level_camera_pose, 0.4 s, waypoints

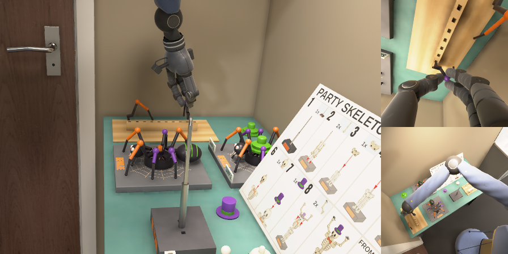R 20 380 1169, 26 94 23, -53 -6 85, 1, tips 0 -13 177, 15 11 178, -15 11 178. Base. Camera 1276, 3 37 93, 100 -8 0
R505595542526594523447494585001t500500500i500500500m500500500 B500500500

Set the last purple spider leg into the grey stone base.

R505588542526594523447494585000t500502499i500498499m500499499
